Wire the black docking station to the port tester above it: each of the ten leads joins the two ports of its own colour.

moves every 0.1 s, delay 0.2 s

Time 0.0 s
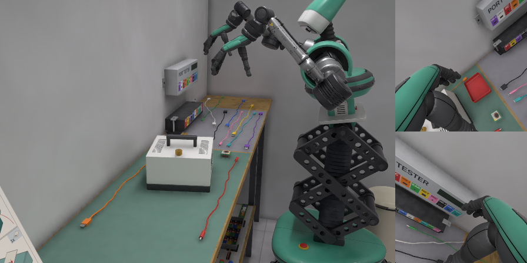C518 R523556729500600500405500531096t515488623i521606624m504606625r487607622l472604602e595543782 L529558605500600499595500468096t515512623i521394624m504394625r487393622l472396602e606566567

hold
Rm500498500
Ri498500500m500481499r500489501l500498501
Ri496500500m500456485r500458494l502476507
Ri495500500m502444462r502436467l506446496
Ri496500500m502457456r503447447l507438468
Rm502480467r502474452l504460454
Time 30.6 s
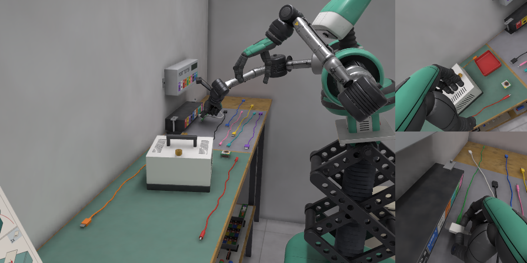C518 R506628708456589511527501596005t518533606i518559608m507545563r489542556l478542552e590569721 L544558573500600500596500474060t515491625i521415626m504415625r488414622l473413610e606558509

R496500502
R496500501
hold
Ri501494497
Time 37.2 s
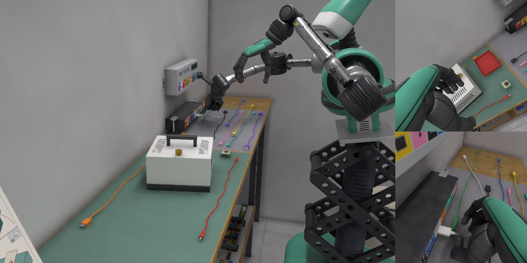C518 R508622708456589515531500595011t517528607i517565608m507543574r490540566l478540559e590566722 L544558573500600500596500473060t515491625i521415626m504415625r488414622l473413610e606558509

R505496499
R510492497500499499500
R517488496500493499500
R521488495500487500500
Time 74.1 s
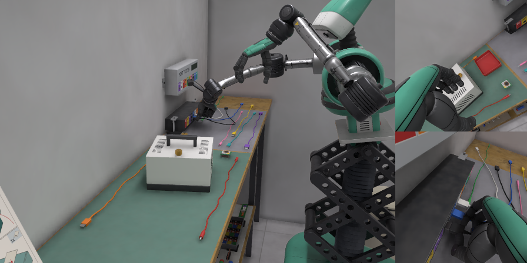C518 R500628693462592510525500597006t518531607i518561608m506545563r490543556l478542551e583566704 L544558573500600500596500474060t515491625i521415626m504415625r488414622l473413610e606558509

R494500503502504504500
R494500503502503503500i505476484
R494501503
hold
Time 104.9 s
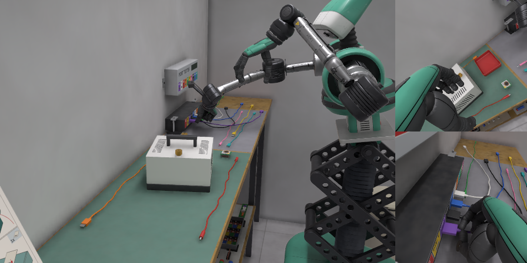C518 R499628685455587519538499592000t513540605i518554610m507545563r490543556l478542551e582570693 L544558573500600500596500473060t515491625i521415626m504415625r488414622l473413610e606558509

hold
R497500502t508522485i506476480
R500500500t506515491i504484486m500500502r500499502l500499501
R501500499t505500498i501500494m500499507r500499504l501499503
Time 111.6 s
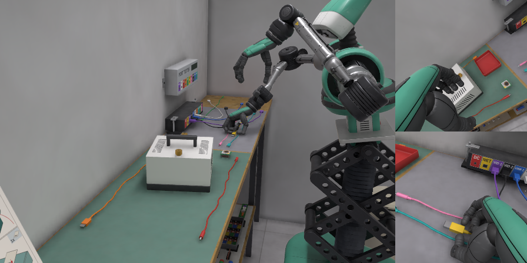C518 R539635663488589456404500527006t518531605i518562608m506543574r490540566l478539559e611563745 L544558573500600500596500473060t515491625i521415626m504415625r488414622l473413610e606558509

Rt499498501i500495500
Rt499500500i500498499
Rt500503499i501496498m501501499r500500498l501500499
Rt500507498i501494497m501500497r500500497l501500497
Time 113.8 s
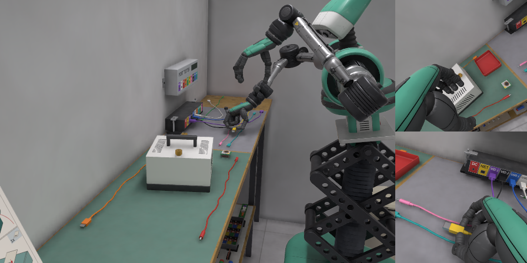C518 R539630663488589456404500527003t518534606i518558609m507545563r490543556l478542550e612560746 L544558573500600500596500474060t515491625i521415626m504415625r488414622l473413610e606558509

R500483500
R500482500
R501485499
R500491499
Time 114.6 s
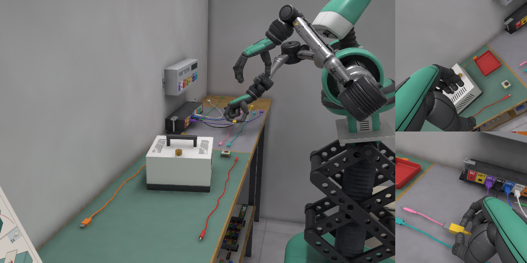C518 R539621663488589457404500527003t518534606i518558609m507545563r490543556l478542550e613556747 L544558573500600500596500474060t515491625i521415626m504415625r488414622l473413610e606558509

B503500500
B510500500
B519500500
R498502501500500499500 B526499500
R497502501 B527499501
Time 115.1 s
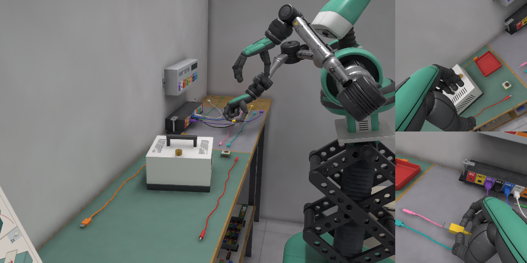C518 R536621663487589457404499527003t518534606i518558609m507545563r490543556l478542550e609556748 L541558574500600500596500474060t515491625i521415626m504415625r488414622l473413610e602558509

B522499501
B512500500
hold
hold
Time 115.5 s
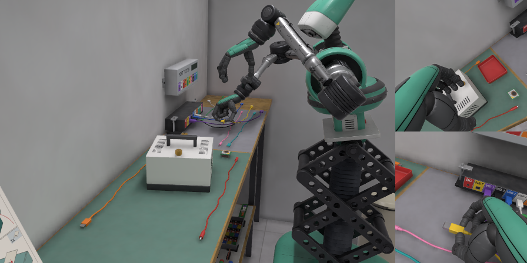C518 R526622666489589456404501527003t518534606i518558609m507545563r490543556l478542550e600556750 L530558577501600499596499474061t515491625i521415626m504415625r488414622l473413610e594558512

hold
hold
hold
hold
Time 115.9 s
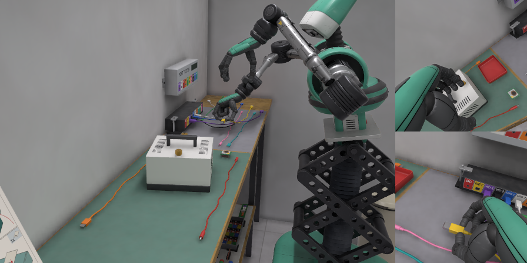C518 R527621666488589457404500527003t518534606i518558609m507545563r490543556l478542550e600556750 L532558576500600500596500474061t515491625i521415626m504415625r488414622l473413610e594558512

hold
hold
hold
hold
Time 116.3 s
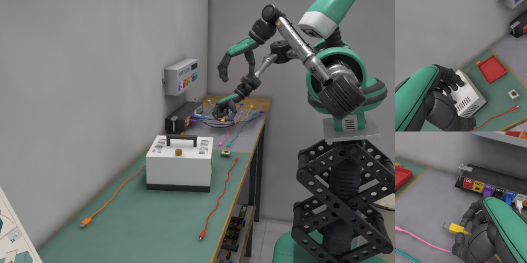C518 R527621666488589457404500527003t518534606i518558609m507545563r490543556l478542550e600556750 L532558576500600500596500474061t515491625i521415626m504415625r488414622l473413610e594558512

R498499501500504500500t501508496i502492495
R497497501500509500500t501509496i502490495
R496496502501513500500i502490494
R494495503501517500500t501510496
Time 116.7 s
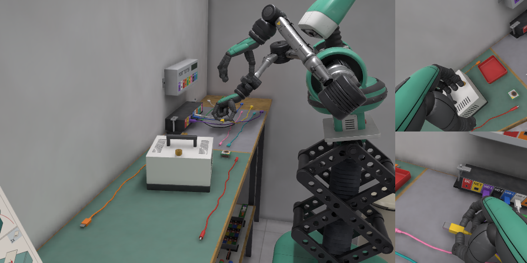C518 R526621666485589457406500533003t518534606i519558609m507545563r490543556l478542550e599557750 L531558576500600500596500474061t515491625i521415626m504415625r488414622l473413610e594558512

R493495503501519500500
R493496503500519500500
R493496502500519500500
R493496503501519499500
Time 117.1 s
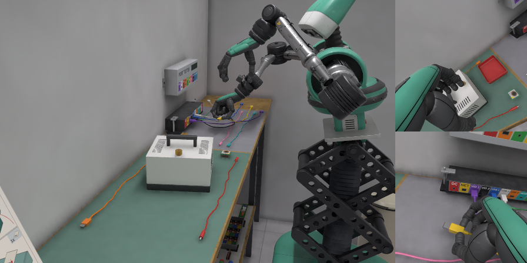C518 R523619668475589463417500556003t518534606i518558609m507545563r490543556l478542550e594557746 L531558576500600500596500474061t515491625i521415626m504415625r488414622l473413610e594558512

R493497502501519499500
R492497503501519500500
R493498502501519500500
R493498502501519500500
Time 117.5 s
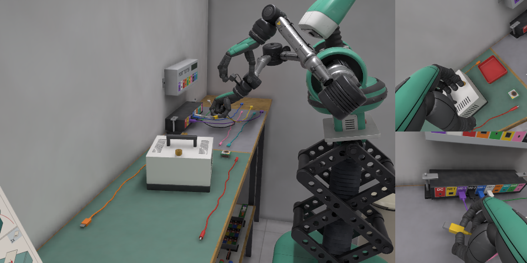C518 R519618670467590472436500576003t518534606i518558609m507545563r490543556l478542550e587558739 L531558576500600500596500474061t515491625i521415626m504415625r488414622l473413610e594558512

R492499503500519499500e485500480
R492500503500519499500
R492500503501519500500
R493502502501519500500
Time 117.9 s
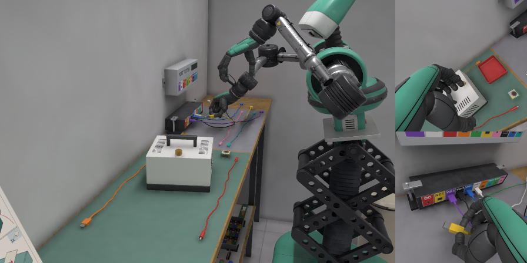C518 R516617671461590482459501591003t518534606i518558609m507545563r490543556l478542550e581559731 L531558576500600500596500474061t515491625i521415626m504415625r488414622l473413610e594558512

R492503502500519500500
R492504503500519499500e489501479
R492504503500519499500e489496478
R492504503500519500500e490499478
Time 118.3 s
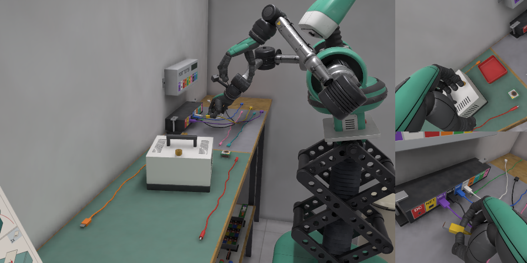C518 R513619673458591493486500599003t518534606i518558609m507545563r490543556l478542550e576561723 L531558576500600499596500474061t515491625i521415626m504415625r488414622l473413610e594558512

R492505503500519500500
R491507503500519500500
R486511504500517500500
R482515505500514499500
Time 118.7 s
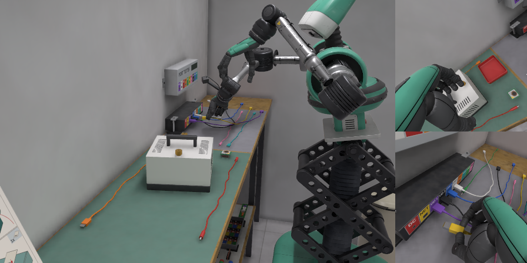C518 R509621674458591505513500599003t518534606i518558609m507545563r490543556l478542550e572562714 L531558576500600500596500474061t515491625i521415626m504415625r488414622l473413610e594558512

R483514505500508500500
R487511504
R493505502
R498502501
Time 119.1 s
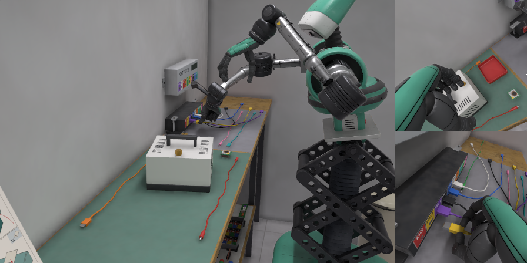C518 R502627677460591511527500596003t518534606i518558609m507545563r490543556l478542550e571566706 L531558576500600500596500474061t515491625i521415626m504415625r488414622l473413610e594558512

R500500500
hold
hold
R497499500500500499500
R493499501501500499500
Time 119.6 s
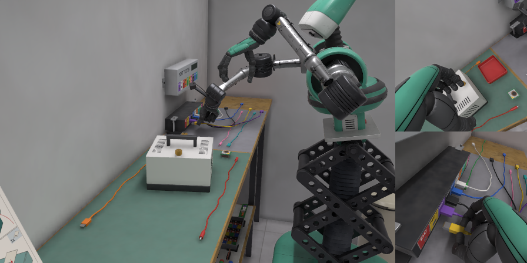C518 R502628677460591510526500597003t518534606i518558609m507545563r490543556l478542550e571566706 L531558576500600500596500474061t515491625i521415626m504415625r488414622l473413610e594558512

R491499501501499499500
R491499501501499499500
R492499501
R494499501
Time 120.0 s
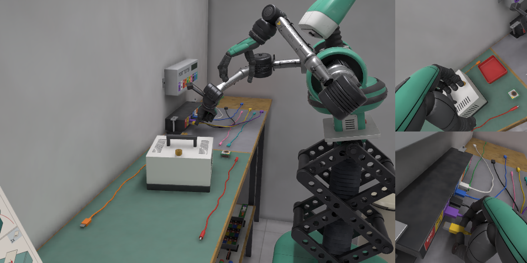C518 R499628677461592511526499597003t518534606i518558609m507545563r490543556l478542550e570566703 L531558576500600500596500474061t515491625i521415626m504415625r488414622l473413610e594558512

R495500502
R496500501
hold
hold
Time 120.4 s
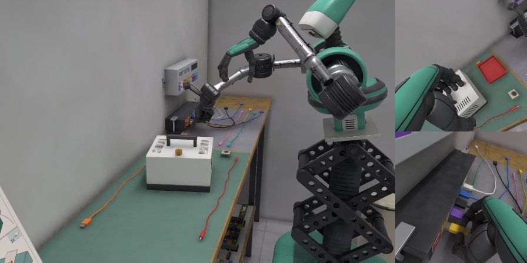C518 R497627678462592512526498597003t518534606i518558609m507545563r490543556l478542550e570566701 L532558576500600500596500474061t515491625i521415626m504415625r488414622l473413610e594558512

hold
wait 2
R497500501501502501500t502516491i504484490m500500501r500500501l500499501
R495500501502503502500t503523485i505478483
R493501502503504504500t504524485i506477483
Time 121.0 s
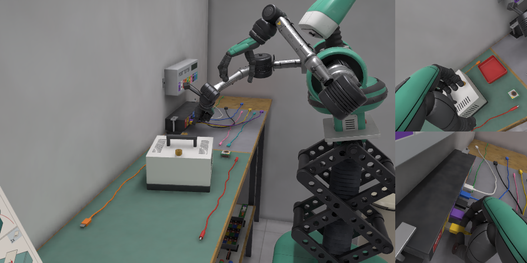C518 R497627678462592512526498597003t517534606i518558609m507545563r490543556l478542550e570566701 L532558576500600500596500474061t515491625i521415626m504415625r488414622l473413610e594558512

R492501503503505504500r500500499e500507489
R491501503503505503500m500500499l501501500e501509489
R491502504502503502500t504524484e500508492
Re500504496
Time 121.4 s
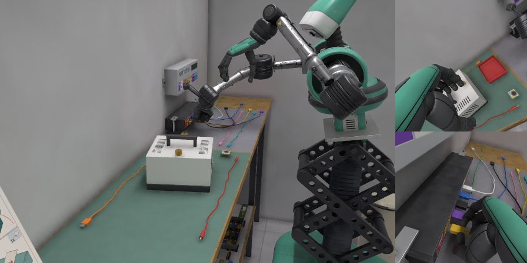C518 R495627678459589518532496595003t516534606i518558609m507545563r490543556l478541551e569568696 L532558576500600500596500474061t515491625i521415626m504415625r488414622l473413610e594558512

R494502503500500501500
hold
hold
hold
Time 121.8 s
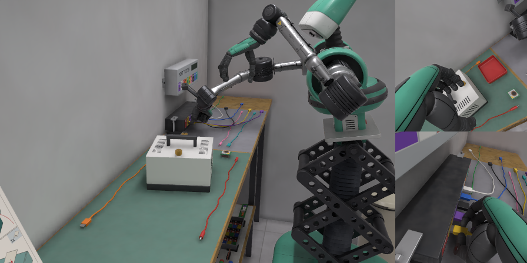C518 R494627678457588520534495594002t515534606i518559609m507545562r490543556l478542551e569569696 L532558576500600500596500474061t515491625i521415626m504415625r488414622l473413610e594558512

R497499501t505519489i504481488
R498497501t502507497i502493497
R499497500t500499500i500501500
Rt500498500
Rt500497500i499502499
